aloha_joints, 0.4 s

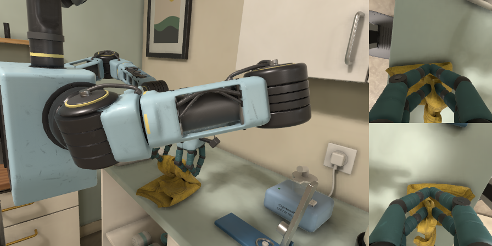R joints 108 37 -106 120 -87 75 67, 406 -82 973, 13 3 -99, -96 -25 -13, 0, tips 18 -6 132, 19 3 132, -19 7 129, -19 -11 130. L joints 108 29 -104 122 94 -79 -74, 372 54 974, 12 4 -99, 96 25 13, 0, tips 19 4 131, 19 -5 132, -19 -5 130, -19 13 132. Torso joints 694. Base. Camera -47 -575 1288, 62 74 -25, 78 -63 8
[1.889, 0.500, -1.822, 2.126, 1.634, -1.386, -1.293, 0.00, 0.019, 0.004, 0.131, 0.019, -0.005, 0.132, -0.019, -0.005, 0.130, -0.019, 0.013, 0.132, 1.890, 0.643, -1.858, 2.096, -1.518, 1.314, 1.175, 0.00, 0.018, -0.006, 0.132, 0.019, 0.003, 0.132, -0.019, 0.007, 0.129, -0.019, -0.011, 0.130, 0.694, 0.000, 0.000, 0.000]

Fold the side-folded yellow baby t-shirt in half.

[1.866, 0.462, -1.854, 2.203, 1.560, -1.358, -1.168, 0.00, 0.019, -0.022, 0.113, 0.019, 0.034, 0.100, -0.019, 0.032, 0.102, -0.019, -0.029, 0.102, 1.880, 0.681, -1.907, 2.214, -1.608, 1.272, 1.269, 0.00, 0.018, 0.022, 0.113, 0.019, -0.036, 0.100, -0.019, -0.025, 0.107, -0.019, 0.025, 0.106, 0.694, 0.000, 0.000, 0.000]
